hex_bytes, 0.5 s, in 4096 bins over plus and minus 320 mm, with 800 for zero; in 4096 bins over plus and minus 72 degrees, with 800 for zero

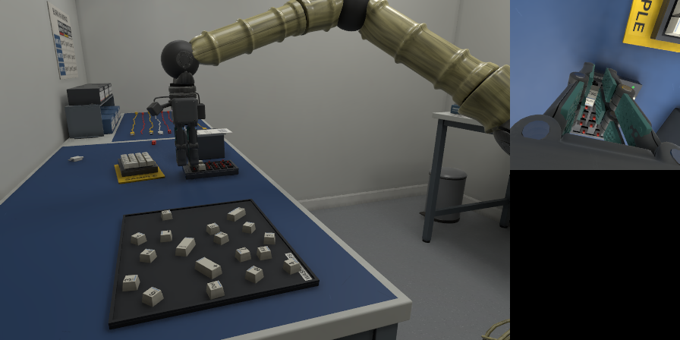R -172 213 838, 0 100 0, -29 0 96, 14. Camera 1129, 0 28 96, 100 1 0

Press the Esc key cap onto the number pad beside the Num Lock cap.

7FC80486E8018007F2FFF
